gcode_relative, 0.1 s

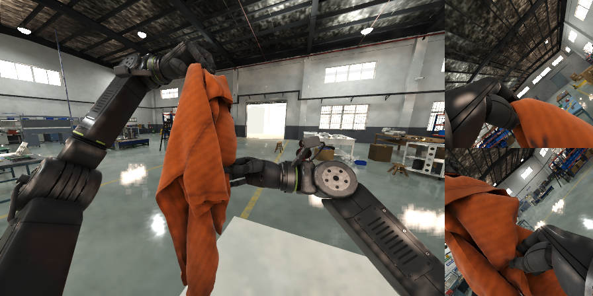R 399 181 1461, -76 65 0, 65 76 0, 0, tips 14 35 105, 19 45 106, 4 44 106, -10 38 102, -23 40 92. L 411 224 1657, 11 -81 -57, -8 56 -82, 0, tips 14 -32 105, 19 -44 106, 4 -42 106, -10 -38 103, -24 -40 92. Base. Head 28 10. Camera 137 46 1561, 87 46 -18, 47 -88 0

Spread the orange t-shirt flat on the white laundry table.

T1 G91 G1 X0.2 Y0.1 Z7.7
T2 G91 G1 X0.4 Y0.0 Z7.5
